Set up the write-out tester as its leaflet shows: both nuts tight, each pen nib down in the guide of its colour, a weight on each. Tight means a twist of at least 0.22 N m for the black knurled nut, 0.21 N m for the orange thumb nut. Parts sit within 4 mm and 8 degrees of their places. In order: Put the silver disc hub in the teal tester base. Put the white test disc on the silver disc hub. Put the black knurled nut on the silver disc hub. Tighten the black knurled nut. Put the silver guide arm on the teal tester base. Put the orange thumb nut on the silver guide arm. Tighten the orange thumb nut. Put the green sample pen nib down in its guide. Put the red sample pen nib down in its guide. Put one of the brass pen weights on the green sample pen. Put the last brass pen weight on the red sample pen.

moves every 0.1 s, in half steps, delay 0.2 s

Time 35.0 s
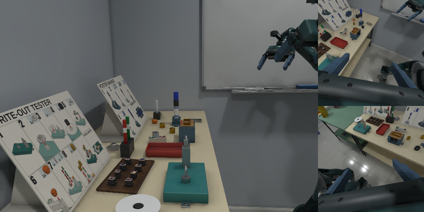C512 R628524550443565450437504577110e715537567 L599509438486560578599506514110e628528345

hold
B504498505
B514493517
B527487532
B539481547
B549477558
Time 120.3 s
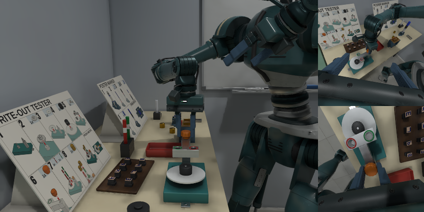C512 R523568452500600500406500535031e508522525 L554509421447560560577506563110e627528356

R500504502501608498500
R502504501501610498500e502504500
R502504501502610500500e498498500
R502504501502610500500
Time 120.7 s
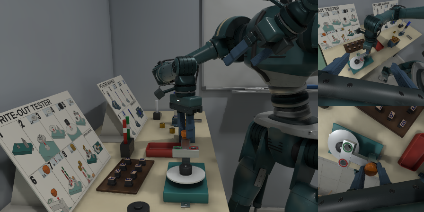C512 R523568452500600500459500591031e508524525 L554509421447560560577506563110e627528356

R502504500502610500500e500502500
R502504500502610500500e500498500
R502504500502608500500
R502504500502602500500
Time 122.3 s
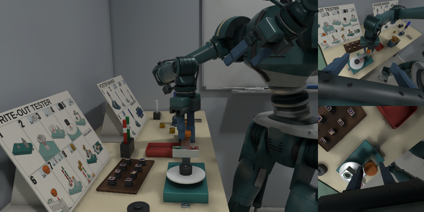C512 R523568452501600500552499586043e508523525 L554509421447560560577506563110e627527356

R500500500500386500500
R500500500500390500500
R500500498498388499500
R500500500498388499500
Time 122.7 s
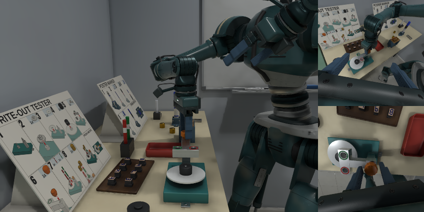C512 R523568452501600501471499596043e506518525 L554509421447560560577506563110e627527356

R500500500500390500500
R500500500500390500500
R500500500498388500500
R500500500498386499500
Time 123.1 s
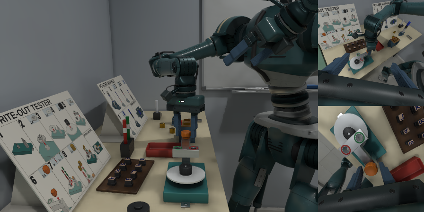C512 R523568452501600500415501553043e505514525 L554509421447560560577506563110e627527356

R500500500500388500500
R500500498500388500500
R500500500500388500500
R500498500498388499500
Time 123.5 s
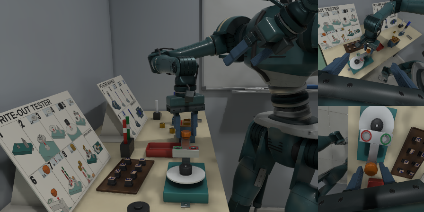C512 R523568452501600500407501464043e504511525 L554509421447560560577506563110e627527356

R500500500498388499500
R500500500500388500500
R500500500500388500500
R500500500500388500500
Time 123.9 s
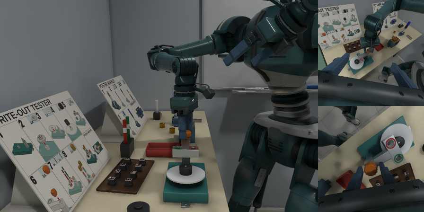C512 R523568452501600500454500411043e503508525 L554509421447560560577506563110e627527356

R500500500498388500500
R500500500498388500500
R500500500500388500500
R500498500500388500500
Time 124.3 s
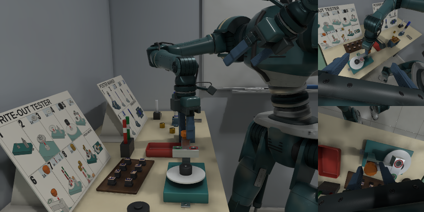C512 R523568452501600500544500410043e502505524 L554509421447560560577506563110e627527356

R500500500500388500500
R500500500500396500500
R500500500500432500500
R500500500
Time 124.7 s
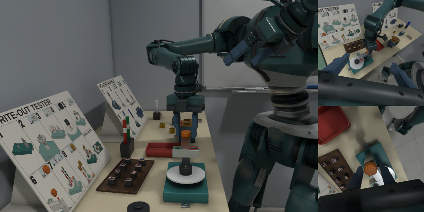C512 R523568452501600500596499471043e502502524 L554509421447560560577506563110e627527356

hold
R500500500500500500460
R500500500500500500460
R500500500500500500462
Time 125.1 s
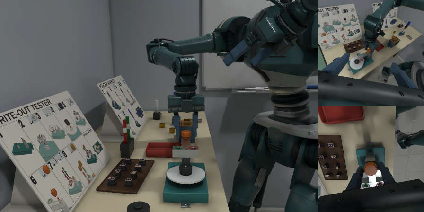C512 R523568452501600500600499501043e502502524 L554509421447560560577506563110e627527356

hold
R500500500500508500500
R500500500500546500500
R500500500500588500500
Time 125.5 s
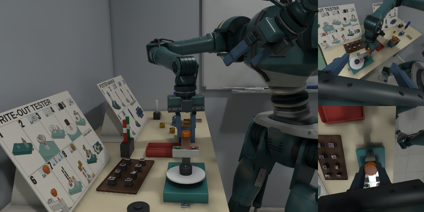C512 R523568452501600500600499501031e502501524 L554509421447560560577506563110e627527356

R500500500500610500500e500506502
R502500500500614500500
R502500500502612500500
R502500500502612500500
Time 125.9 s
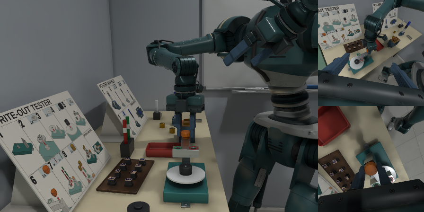C512 R523568452501600500586500449031e502503524 L554509421447560560577506563110e627528356

R502500500502612500500
R502500500502612500500
R502500500502612500500
R502500500502612500500
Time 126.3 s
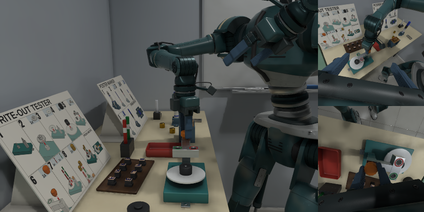C512 R522568452501600500521500402031e503505524 L554509421447560560577506563110e627528356

R502500500502614500500
R501500498502612500500
R501500498502612500500
R501500498502614500500
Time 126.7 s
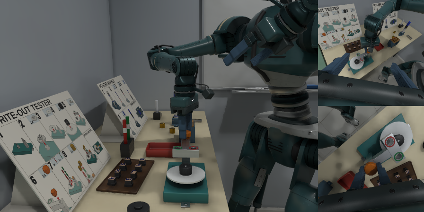C512 R522568452500600500441500419031e503508525 L554509421447560560577506563110e627528356

R501500498501614498500
R501500498501614498500
R501500498500612498500
R500500498500612500500
